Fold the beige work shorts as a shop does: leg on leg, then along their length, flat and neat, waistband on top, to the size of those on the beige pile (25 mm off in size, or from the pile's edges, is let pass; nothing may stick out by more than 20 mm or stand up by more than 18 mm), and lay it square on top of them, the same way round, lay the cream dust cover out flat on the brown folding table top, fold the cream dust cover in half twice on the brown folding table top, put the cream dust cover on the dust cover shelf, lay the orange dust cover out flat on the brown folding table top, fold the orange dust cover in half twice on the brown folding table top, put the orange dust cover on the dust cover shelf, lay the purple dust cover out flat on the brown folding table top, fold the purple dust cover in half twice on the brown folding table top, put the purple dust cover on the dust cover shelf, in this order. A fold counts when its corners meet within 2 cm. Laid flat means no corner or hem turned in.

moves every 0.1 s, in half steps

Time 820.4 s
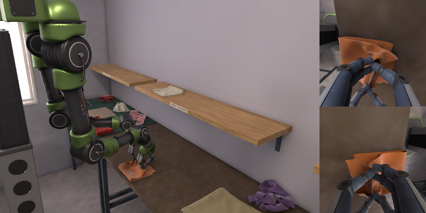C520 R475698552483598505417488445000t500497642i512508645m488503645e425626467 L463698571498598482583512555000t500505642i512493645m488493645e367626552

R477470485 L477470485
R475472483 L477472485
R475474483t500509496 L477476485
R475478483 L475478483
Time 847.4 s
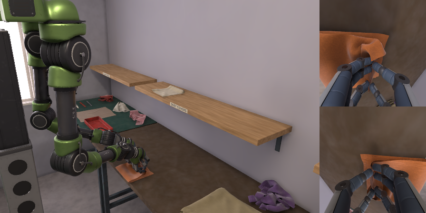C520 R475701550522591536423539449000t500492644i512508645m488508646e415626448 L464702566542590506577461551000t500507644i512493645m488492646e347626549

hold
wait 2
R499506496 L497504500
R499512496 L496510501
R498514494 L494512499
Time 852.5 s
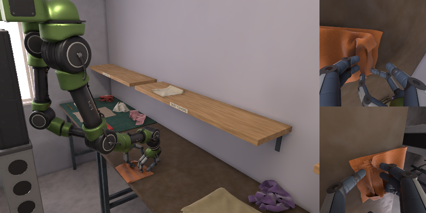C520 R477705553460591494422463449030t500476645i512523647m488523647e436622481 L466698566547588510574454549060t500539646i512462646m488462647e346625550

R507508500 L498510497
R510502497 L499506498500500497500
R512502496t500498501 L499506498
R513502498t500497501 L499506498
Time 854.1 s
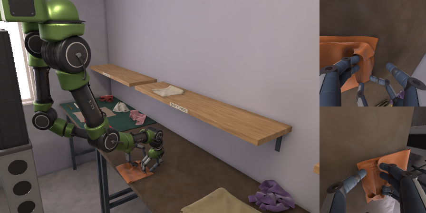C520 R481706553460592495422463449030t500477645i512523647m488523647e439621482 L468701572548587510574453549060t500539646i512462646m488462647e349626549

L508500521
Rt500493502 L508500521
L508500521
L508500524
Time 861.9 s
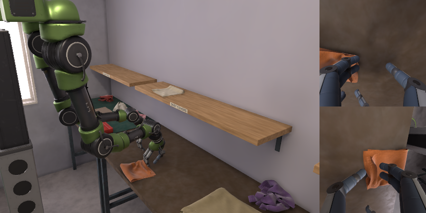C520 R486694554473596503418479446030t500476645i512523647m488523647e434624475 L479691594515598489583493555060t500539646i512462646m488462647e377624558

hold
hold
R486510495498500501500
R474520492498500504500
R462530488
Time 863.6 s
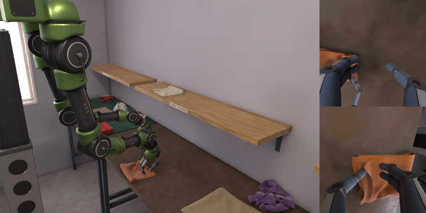C520 R480706552473596503418479446030t500476645i512523647m488523647e431624473 L479691594515598489583493555060t500539646i512462646m488462647e377624558

R505502489
R506500488
R505498486
R505498486
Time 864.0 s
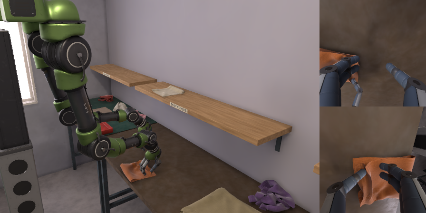C520 R481706550473596503418479446030t500476645i512523647m488523647e431625473 L479691594515598489583493555060t500539646i512462646m488462647e377624558

R503500488
R503500490
hold
hold
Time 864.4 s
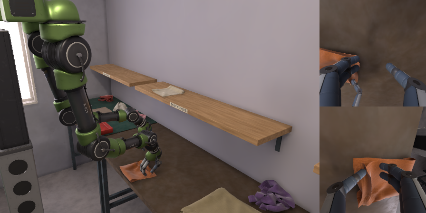C520 R482706549473596503418479446030t500476645i512523647m488523647e431625472 L479691594515598489583493555060t500539646i512462646m488462647e377624558

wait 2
R500492500
R500484500
R498478501
R500476503
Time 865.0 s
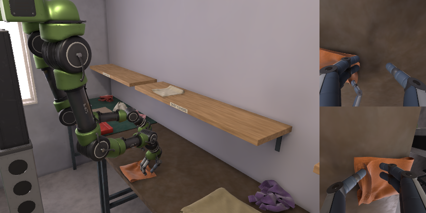C520 R482705549473596503418479446030t500476645i512523647m488523647e430625472 L479691594515598489583493555060t500539646i512462646m488462647e377624558

R510476510
R524476522
R534476530
R536480533
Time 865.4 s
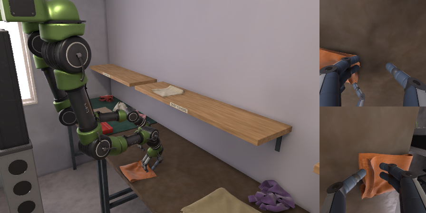C520 R485701551473596503418479446030t500476645i512523647m488523647e433624474 L479691594515598489583493555060t500539646i512462646m488462647e377624558

R528486524
hold
hold
R500496500
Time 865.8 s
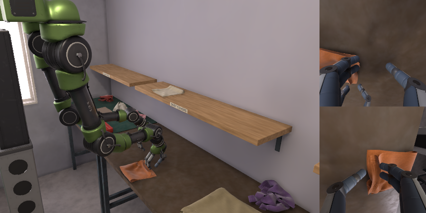C520 R488700554473596503418479446030t500476645i512523647m488523647e435623477 L480691594515598489583493555060t500539646i512462646m488462647e377624558

hold
hold
hold
hold
R503494490500516497500t500495500i500505500m500505500 L490494503498488501500t500491500i500508500m500508500
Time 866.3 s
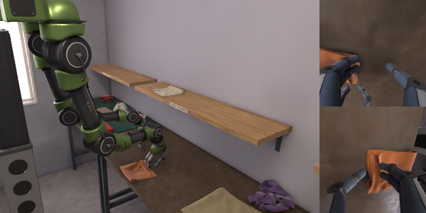C520 R488699555473596503418479446030t500476645i512523647m488523647e436623477 L479691594515598489583493555059t500539646i512462646m488462647e377624558

R507488483501532494500 L480490507497474502500t500488500i500512500m500512500
R510482476501544492500 L470488510495464504500t500488500i500512500m500512500
R513480473501550492500m500502500 L465486510495460504500t500497500i500502500m500502500
R513478473503550490500 L465486510495460504500t500492498i500505499m500506499
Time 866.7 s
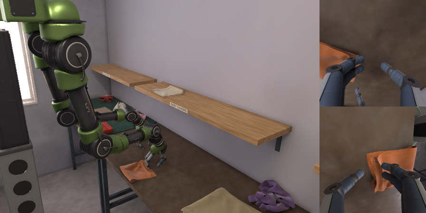C520 R490697551478597509407483466040t500471645i512528647m488527647e433624474 L475689596516598489572496569038t500527646i512472647m488472647e375625557

R513480473503552490500 L467486512495460504500t500498500i500501500m500501500
R513480473501552492500 L467488512496460505500t500493498i500506499m500506499
R514480475500552490500 L467488512496458505500t500500501i500502500m500502500
R514480475500552490500 L467486512496458505500t500496499i500503499m500503499
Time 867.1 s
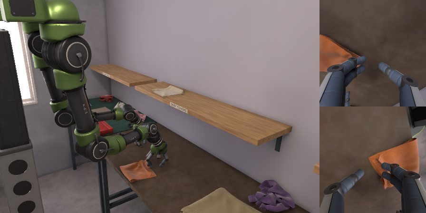C520 R493694548487598515401488493040t500471645i512528647m488528647e430625471 L470688598516598490555499583029t500523645i512476646m488477646e372625556

R513480473500552490500 L467486512495458504500t500502501i500501501m500500501
R513480473501552492500 L467486512495460504500
R513480473501550492500 L468488511495460504500
R512482476502550499500 L476490508495462504500
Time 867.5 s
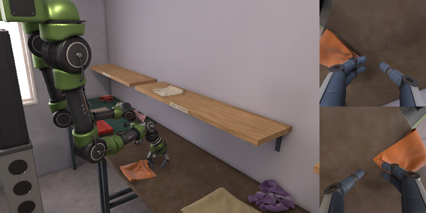C520 R495691544496598519403492521040t500471645i512528647m488528647e428625469 L465686600516598491535503594030t500524646i512477647m488477647e371626555

R510488476504548505500 L484496505494462502500
R510492476503548510500 L490498500494464502500
R510494476504546512500 L493498497493464500500
R511494477505546514500 L495498496493464500500
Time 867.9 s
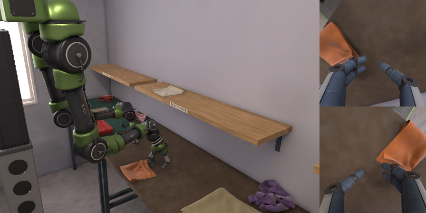C520 R497690540496598522412487545040t500471645i512528647m488528647e429625469 L464685600518598491516506598030t500524646i512477647m488477647e371625555

R510494476505546514500 L495498496493464500500
R508494477505546514500 L495498496494464499500
R508494474503546515500 L495500496494464499500
R508494477503546515500 L496500498494464499500
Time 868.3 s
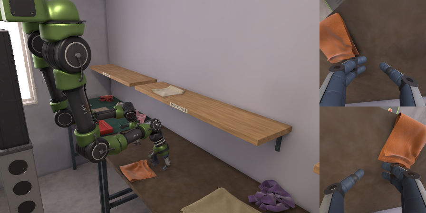C520 R498689536495597526427479565040t500471645i512528647m488528647e430625470 L463685600520598491496510599030t500524646i512477647m488477647e372625555

R508496477503546515500 L496498498493464500500
R508496477505546514500 L496498498493464500500
R510496476505546514500 L495498496493464500500
R508494474505546514500 L495498496493464500500
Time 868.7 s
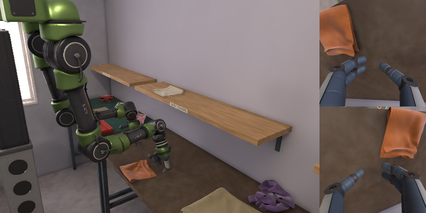C520 R500689533494595530447472580040t500471645i512528647m488528647e432625470 L463685599522597491477514596030t500524646i512477647m488477647e374625556

R507494475503546515500 L495498496493464500500
R507494475503546515500 L495498496494464499500
R508496477503546515500 L495500496494464499500
R506498478505546514500 L500500493493464500500
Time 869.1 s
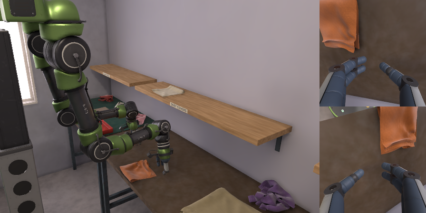C520 R501688529495594533471467590040t500471645i512528647m488528647e434625470 L462685599524597492459517589030t500524646i512477647m488477647e376625556

R505498479505548514500 L503500490490464500500
R503498483505548511500 L507498485486462498500
R503498483505550511500 L507498485486462498500
R501498484505550511500 L507498485486462498500
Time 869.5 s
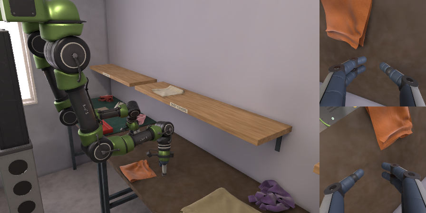C520 R502688527498593537498463593040t500471645i512528647m488528647e434625470 L464685597526596491442523578030t500524646i512477647m488477647e378624557

R501500484504550512500 L507498485486462498500
R501500484504550512500 L508498484486462498500
R502500486504548512500 L508500484486464498500
R500498490504534509500 L506500488489474498500
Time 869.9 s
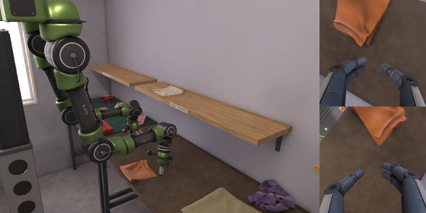C520 R503688525503592539525462589040t500471645i512528647m488528647e435625469 L465685595529595490428529563030t500524646i512477647m488477647e381624558

R500498493
R498498497501508502500
hold
L497498500
hold
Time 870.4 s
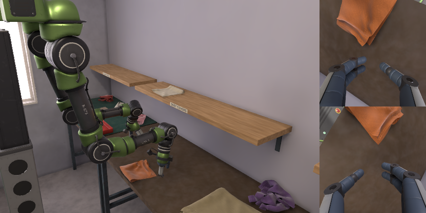C520 R503688524504592540531461587040t500471645i512528647m488528647e435625468 L465685594530595489425531559030t500524646i512477647m488477647e381623559

hold
hold
R501500494502514503500 L501498494496488498500
R500500490503530508500 L505498489492476499500
R502500486504542509500 L507498485489466498500
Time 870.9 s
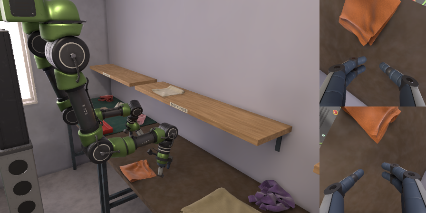C520 R503688524505591540539461583040t500471645i512528647m488528647e435625468 L466685593531594489421532553030t500524646i512477647m488477647e381623559

R501498484505548511500 L508500484486464498500
R501498484505550511500 L507500483486462498500
R499498486505550511500 L507500483486462498500
R501500487504550512500 L508500480487462499500
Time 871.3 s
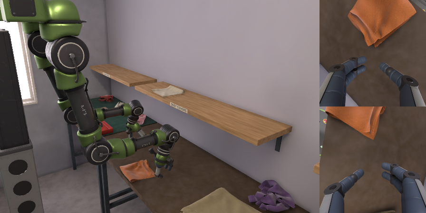C520 R503688521511591541562462569040t500471645i512528647m488528647e434625467 L468685591535593489413536533030t500524646i512477647m488477647e383623560

R500500490505552514500 L510500476487462499500
R500500490505552514500 L510502473488462501500
R500500490505552514500 L512502472488462501500
R500500490504552512500 L512502472488460504500
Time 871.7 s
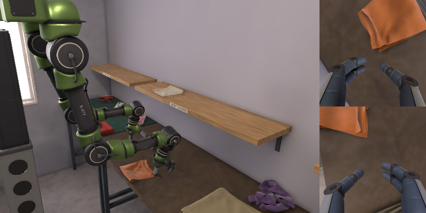C520 R504688520515591539581466548040t500471645i512528647m488528647e434625466 L470686587537593491408537512030t500524646i512477647m488477647e384623560

R500502490504552512500 L512504472488460504500
R500502490505552514500 L510504470488460504500
R501502492505552514500 L510504470490462503500
R501500492505552514500 L512502469488462501500
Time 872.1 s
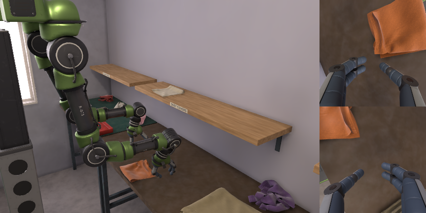C520 R504689519520591536593471522040t500471645i512528647m488528647e433625464 L472687582536593493407536490030t500524646i512477647m488477647e386622560

R501500492504552512500 L512502469488462501500
R500500490504552512500 L512502469488462501500
R500500490504552512500 L512502472490462503500
R500502490507554513500 L512504472490460503500
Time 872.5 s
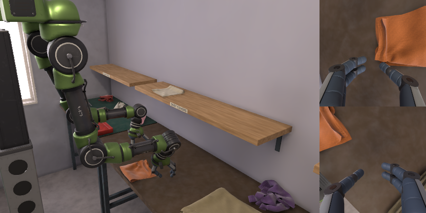C520 R505689517523592531597478494040t500471645i512528647m488528647e431626463 L474687578537593495411534468030t500524646i512477647m488477647e387622559

R500502493507552513500 L512504469488460504500
R498500494507550513500 L511506465488460504500
R499500496507548513500 L510508463489462505500
R499500496508548511500 L509510461490462507500
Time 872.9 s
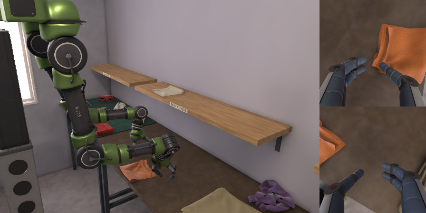C520 R505689516525593528593485467040t500471645i512528647m488528647e428626462 L476688573535594498420529448030t500524646i512477647m488477647e388622559

R498500497508546511500 L509512461490460507500
R498500497507546510500 L509514461491460509500
R498500497509546509500 L509514461491460509500
R498500497509546509500 L510514463490460507500
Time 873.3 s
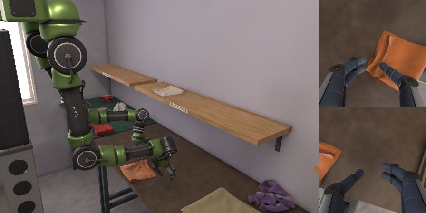C520 R505690516527593525582492444040t500471645i512528647m488528647e425626460 L478691567531595501432523431030t500524646i512477647m488477647e389621558

R498500497510546510500 L509514461490460507500
R498500497508546511500 L509512461490460507500
R498500497508546511500 L509512461490460507500
R498502497508546511500 L509512461490460507500
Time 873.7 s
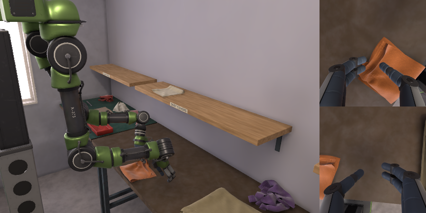C520 R505690515527594523566499425040t500471645i512528647m488528647e422626459 L479693561526596502448516416030t500524646i512477647m488477647e390621557

R498500497510546510500 L509512461491460509500
R498500497509546509500 L509512461491460509500
R496500498509546509500 L509514461491460509500
R497500500507546510500 L509512461492460506500
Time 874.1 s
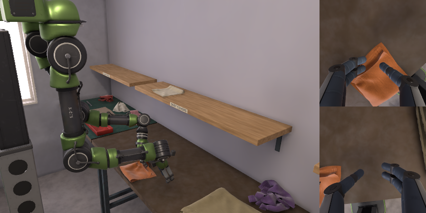C520 R505690515527594520545506411040t500471645i512528647m488528647e418626457 L481695555521598503467510406030t500524646i512477647m488477647e391621556

R497500500507544510500 L507512463492462506500
R499500498507532507500 L504508472494472505500
hold
hold
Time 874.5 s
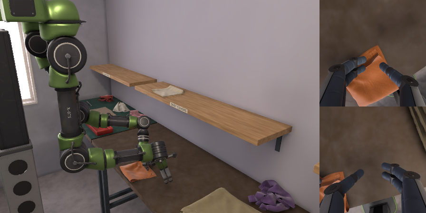C520 R505690515527595519529511405040t500471645i512528647m488528647e416626456 L482697551518598503480507402030t500524646i512477647m488477647e392620555

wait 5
L498500501
L497500502
hold
hold
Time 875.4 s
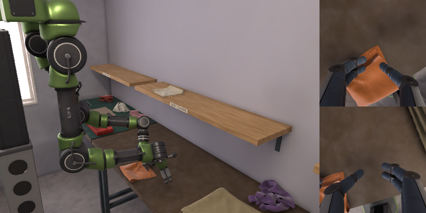C520 R505690515527594519529511405040t500471645i512528647m488528647e416626456 L482697551518598503481507402030t500524646i512477647m488477647e392620555

L498498501
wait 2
L496518498
L492536496
L492542496
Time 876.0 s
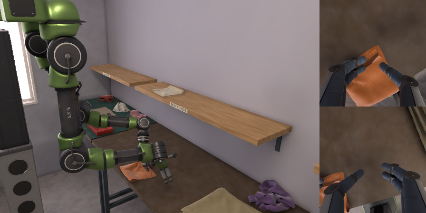C520 R505690515527594519529511405040t500471645i512528647m488528647e416626456 L482699551518598503481506402030t500524646i512477647m488477647e392620555

L496534498
L497526500
L500520500
L497520500
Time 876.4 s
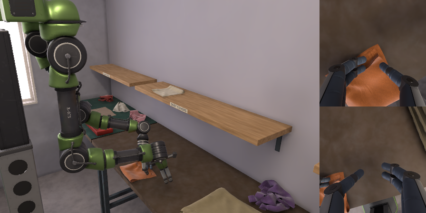C520 R505690515527594519529511405040t500471645i512528647m488528647e416626456 L481704550518598503481507402030t500524646i512477647m488477647e394620555

L497518500
L497514500
hold
hold
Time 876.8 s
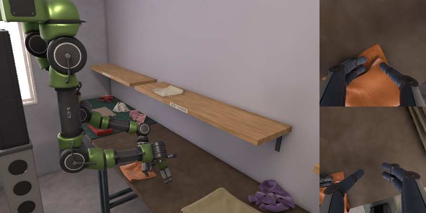C520 R505690515527594519529511405040t500471645i512528647m488528647e416626456 L481707550518598503481507402030t500524646i512477647m488477647e395619555

hold
hold
Lt500491500i500506500m500510500
Lt500489500m500511500
Lt500494500i500506500m500507500
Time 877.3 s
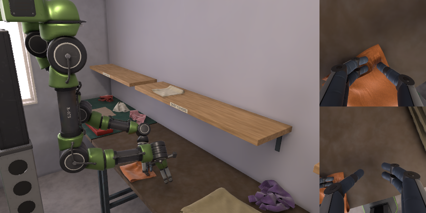C520 R505690515527594519529511405040t500471645i512528647m488528647e416626456 L481707550518598503481507402016t500516646i512482647m488484647e395619555

Lt500496500i500506500m500505499
Lt500498499i500502499
Lt500494498i500503498m500505498
Lt500492497i500505498m500507498
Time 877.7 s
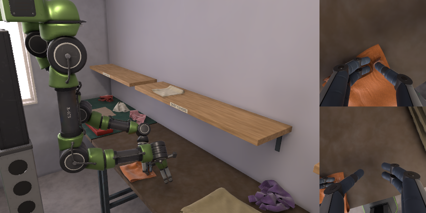C520 R505690515527594519529511405040t500471645i512528647m488528647e416626456 L481707550518598503481507402007t500512645i512486646m488488646e395619555

Lt500492497m500507498
hold
Li500502499
Lt500500501i500501500m500501500
Lt500502501i500499500m500500501
Lt500502501i500498501m500499500
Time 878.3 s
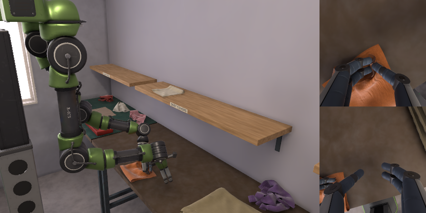C520 R505690515527594519529511405040t500471645i512528647m488528647e416626456 L481707550518598503481507402000t500507643i512490645m488493646e395619555

L497494500t500502501m500499500
Lt500502501
Li500499501m500499501
Li500499501
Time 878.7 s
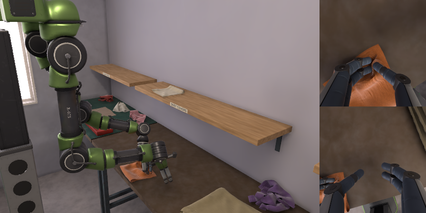C520 R505690515527594519529511405040t500471645i512528647m488528647e416626456 L481706550518598503481507402003t500510645i512487646m488491646e394619555

Lt500501501
Li500499500
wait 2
Lt500497499i500503499m500503499
Lt500492496i500507498m500506497
Lt500496500i500504500m500504500
hold
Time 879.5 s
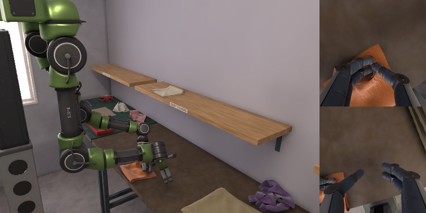C520 R505690515527594519529511405040t500471645i512528647m488528647e416626456 L481706550518598503481507402000t500506644i512491645m488493646e394619555

Li500502501m500503501
Lt500496501i500503501m500505500
L498494501t500495500i500504501m500506500
L498484501i500505500
L497478502t500498499i500507500m500504499
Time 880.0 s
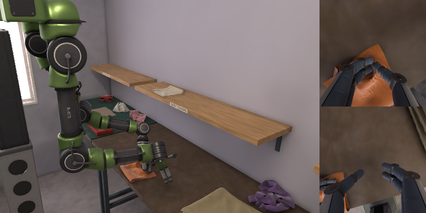C520 R505690515527594519529511405040t500471645i512528647m488528647e416626456 L481705551518598503481506402000t500507647i512493648m488494649e394620555

L495472504t500494498i500504499m500506498
L495470504t500488494i500508496m500510495
L496468505t500482491i500511493m500514493
L493468510499496498500t500480490i500513493m500517492
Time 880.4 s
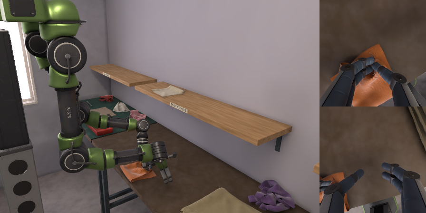C520 R505690515527594519529511405040t500471645i512528647m488528647e416626456 L481701551518598503481507402000t500506647i512495647m488495648e392620555

L483466525496488495500
L474464536494480495500
L468462545493476493500
L465460547491474491500
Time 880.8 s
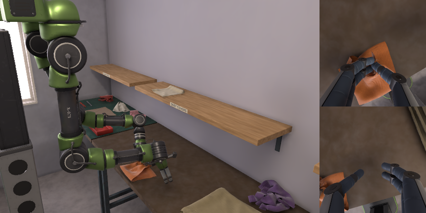C520 R505690515527594519529511405040t500471645i512528647m488528647e416626456 L477695557521598502491504400000t500506647i512495647m488494648e386622555

L466460549491472491500m500517492
L466462549494472492500
L466468552497470492500
L463472554499470491500
